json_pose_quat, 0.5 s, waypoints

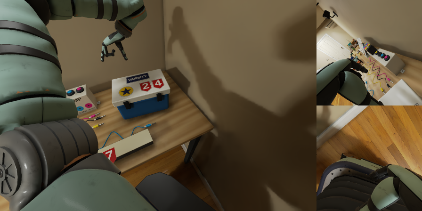R 57 -210 404, 35 82 -45, -28 -37 -89, 81, tips 13 -10 103, 18 89 104, 3 90 105. L 400 507 1099, -14 11 -98, 78 -60 -17, 60, tips 12 10 103, 13 -89 104, 6 -37 62. Base. Head 36 44. Camera 131 49 1348, 48 42 -77, 58 -81 -8
{"right": {"position": [0.057, -0.210, 0.404], "rotation": [0.517, -0.824, 0.217, -0.078], "gripper": 0.081, "thumb": [0.013, -0.010, 0.103], "index": [0.018, 0.089, 0.104], "middle": [0.003, 0.090, 0.105]}, "left": {"position": [0.400, 0.507, 1.099], "rotation": [0.079, -0.894, -0.440, 0.039], "gripper": 0.060, "thumb": [0.012, 0.010, 0.103], "index": [0.013, -0.089, 0.104], "middle": [0.006, -0.037, 0.062]}, "base": [0.000, 0.000, 0.000], "head": [0.626, 0.769]}

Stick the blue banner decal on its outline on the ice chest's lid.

{"done": true}
